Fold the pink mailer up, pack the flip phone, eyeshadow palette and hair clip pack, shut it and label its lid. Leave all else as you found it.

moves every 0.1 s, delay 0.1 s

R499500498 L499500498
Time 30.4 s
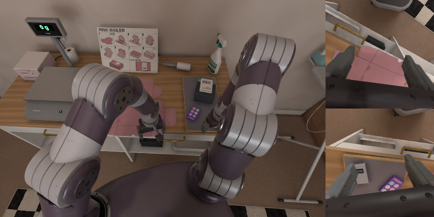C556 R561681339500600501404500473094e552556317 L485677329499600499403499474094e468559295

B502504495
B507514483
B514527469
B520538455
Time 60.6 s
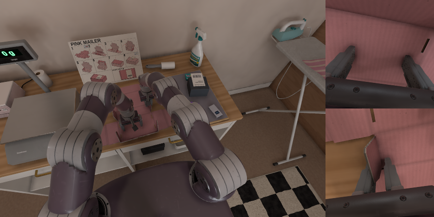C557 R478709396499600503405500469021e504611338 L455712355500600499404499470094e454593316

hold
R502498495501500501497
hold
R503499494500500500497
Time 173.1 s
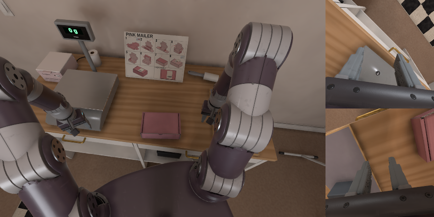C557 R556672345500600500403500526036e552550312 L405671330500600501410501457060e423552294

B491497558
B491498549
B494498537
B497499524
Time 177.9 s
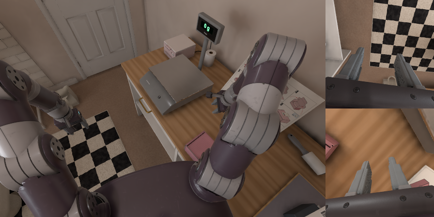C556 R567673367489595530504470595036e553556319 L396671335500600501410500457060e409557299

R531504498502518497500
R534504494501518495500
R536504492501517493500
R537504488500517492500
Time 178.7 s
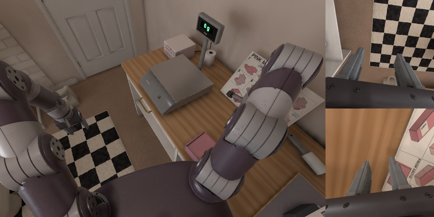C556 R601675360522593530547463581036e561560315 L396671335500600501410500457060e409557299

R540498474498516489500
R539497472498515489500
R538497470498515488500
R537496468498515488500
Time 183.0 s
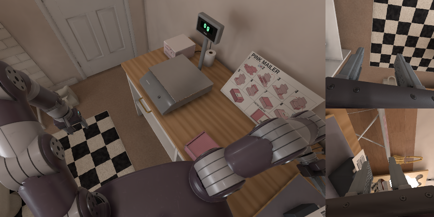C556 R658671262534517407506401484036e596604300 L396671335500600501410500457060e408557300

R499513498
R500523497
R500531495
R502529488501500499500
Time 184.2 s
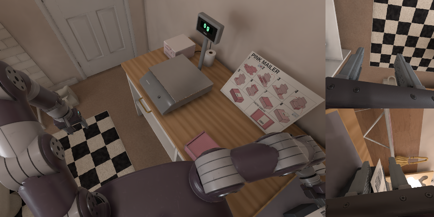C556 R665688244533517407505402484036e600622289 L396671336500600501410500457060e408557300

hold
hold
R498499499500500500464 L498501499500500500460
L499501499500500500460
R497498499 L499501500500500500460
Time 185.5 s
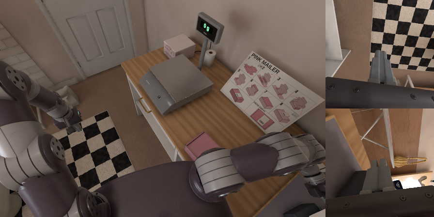C556 R669683246533517407505401484004e601619289 L395670336499600501410500457000e408557300

R504472516500489500500 L498502499
R499482519500484500500
R496492520500482500500
R494498520500482500500
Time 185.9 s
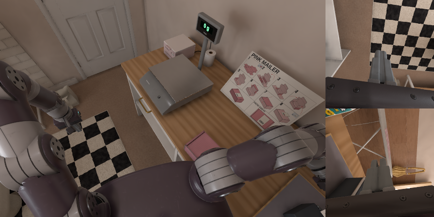C556 R672671253547517413508402485004e599605291 L395671335499600501410500457000e408557300

R493500521500481500500
R492500522501481500500
R491500522501482500500
R490499524500481500500
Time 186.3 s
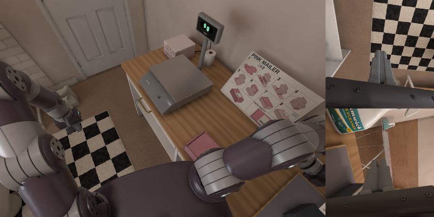C556 R670671263570517431512402487004e594598293 L395671335499600501410500457000e409557300

R489499525500481500500
R489499525500482500500
R487499526500481500500
R485499527500481499500
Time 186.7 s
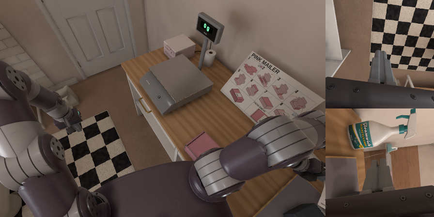C556 R666671275587518453515402491004e590594294 L396671335499600501410500457000e409557300

R485499527500482499500
R484499528501481500500
R481499528501481500500
R479499528501481499500
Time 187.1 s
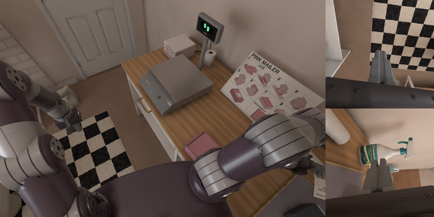C556 R660670288596517480517402496004e586592294 L396671335499600501410500457000e409557300

R479499529502481499500
R478499529502481500500
R475499529502481500500
R474498529503481499500
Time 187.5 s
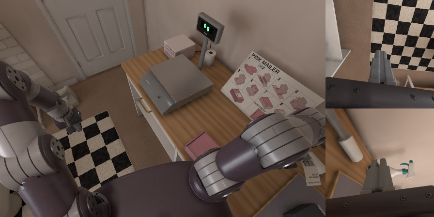C556 R651670302598517509518402499004e583591294 L396671335499600501410500457000e409557300

R473498528504481500500
R471499528504481500500
R471498528504481500500
R469498528504481501500
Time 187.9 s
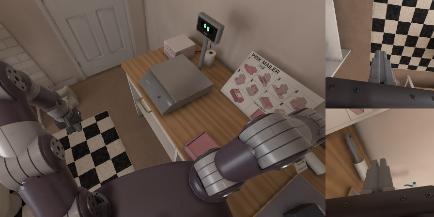C556 R639669315592516536518402499004e581591293 L396671335499600501410500457000e409557300

R467498527504482501500
R465499525504481501500
R465498525504481501500
R464498524504481502500
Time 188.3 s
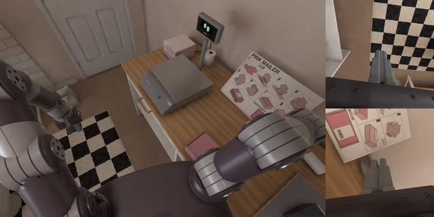C556 R625669328577515561520402499004e580591293 L396671335499600501410500457000e409557300

R462498523504481502500
R461498521504481502500
R460498520503481502500
R460498520503481503500
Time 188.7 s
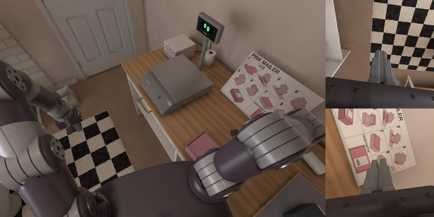C556 R608668339557514581524403500004e579592293 L396671335499600501410500457000e409557300

R460499519503481503500
R458499517502481503500
R457498514502481503500
R458498513502481503500
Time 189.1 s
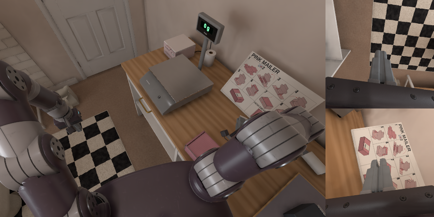C556 R591668347531513594529404504004e578592296 L396671335499600501410500457000e409557300

R458499513502481503500
R457499511502481503500
R457499509501481503500
R457499507500481504500
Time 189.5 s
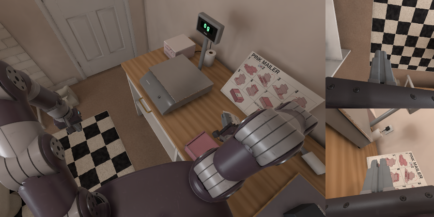C556 R572667353503512599531406510004e576592300 L396671335499600501410500457000e409557300

R457499506500481504500
R458499505501481503500
R458499504500481504500
R458499503499481504500
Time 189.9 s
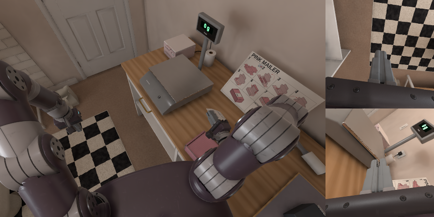C556 R553666356474511596533408520004e573592306 L396671335499600501410500457000e409557300

R459498501500482503500
R460498499500482503500
R460499499499481503500
R461500498499481503500
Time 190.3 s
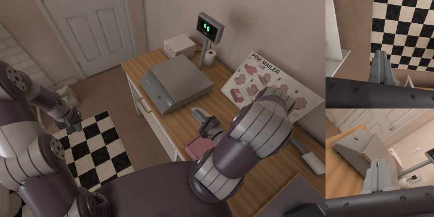C556 R535666357448510585531410530004e568592313 L396671335499600501410500457000e409557300

R462499496498481503500
R464499495498482503500
R464499494498482503500
R465499494498482503500
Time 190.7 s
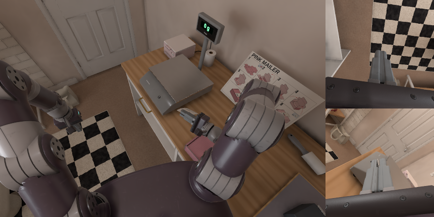C556 R519665356425509566526413541004e561591320 L396671335499600501410500457000e409557299

R467499493497482502500
R469499492497481502500
R469499491497481502500
R472499492498483502500 L499501499
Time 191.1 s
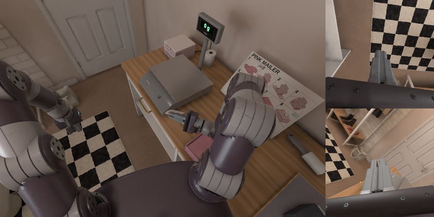C556 R504665352409508541516416552004e553591327 L396671335499600501410500457000e409557299

R476499492498485502500
R483500494498490501500
hold
R497500499
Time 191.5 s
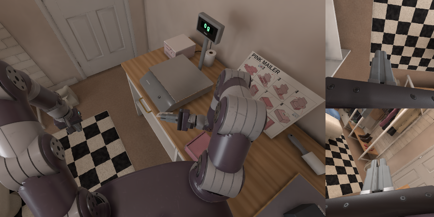C556 R494664349402507520506418557004e546591332 L396671335499600501410500457000e409557299

R498499499501500500500
hold
B499501497
B498503486
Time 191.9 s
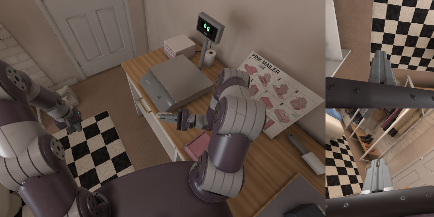C556 R494664349402507520505418557004e546591332 L396671335499600501410500457000e409557299

B496507471
B493510456
R498500498 B491513444
B491515437
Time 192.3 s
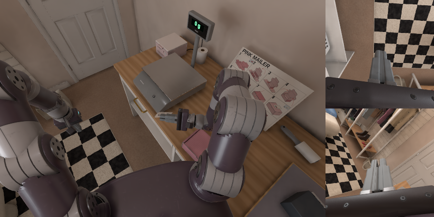C556 R494664349402507520505418557004e546591331 L396671335499600501410500457000e409556298

B490516433
B490516431
B490515432
B491514438
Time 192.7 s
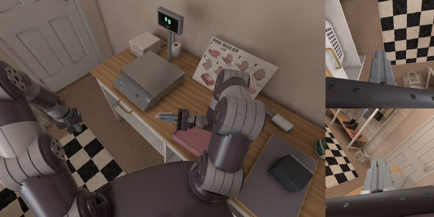C556 R494664349402507520505418557004e546591332 L396671335499600501410500457000e409557300

B492512449
B493511458
L506497493501500500500 B496507473
L506496493 B498503489
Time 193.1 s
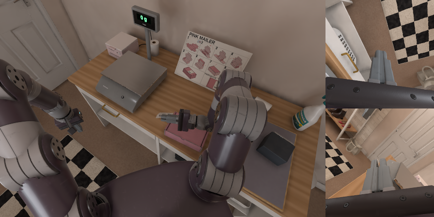C557 R498665346402508520505418557004e554592327 L400672332500600501410500457000e417556294

B499501492
B499501481
B499503465
B498505452
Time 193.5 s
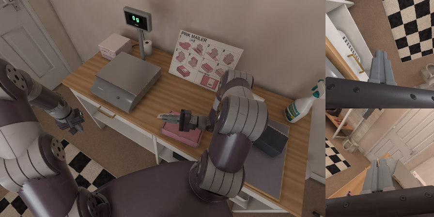C556 R498665347402507520505418557004e553592329 L400671333500600502410500457000e416555296

L500500496 B497507442
B497508435
B496509430
B496509430
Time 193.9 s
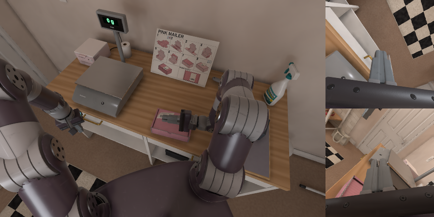C556 R498665347402507520505418557004e553592328 L401671333500600502410500457000e416555296

B496508433
B497507439
B497506449
B497505462
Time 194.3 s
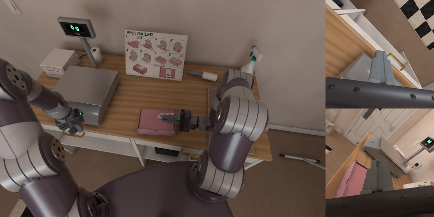C556 R499665347402507520505418557004e554592328 L401671333500600501410500457000e417555296

B497504475
B498502490
hold
hold
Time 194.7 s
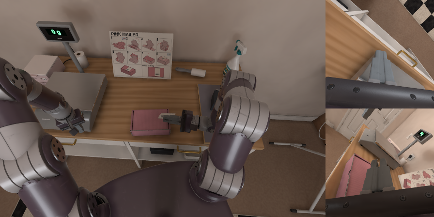C557 R501665345402507520505418557004e558592325 L403671331500600501410500457000e420553293

hold
hold
hold
hold
